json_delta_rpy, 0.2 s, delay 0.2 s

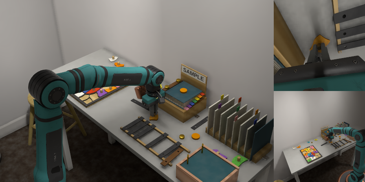R 668 -39 25, 0 0 -100, -100 8 0, 13. Base. Camera -379 -1063 1212, 55 60 -58, 72 -70 -4

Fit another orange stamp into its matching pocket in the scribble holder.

{"arm": {"position": {"x": -6.4, "y": 20.1, "z": 23.5}, "rotation": {"roll": 0.0, "pitch": 0.1, "yaw": -5.8}, "grip": 0.00}}
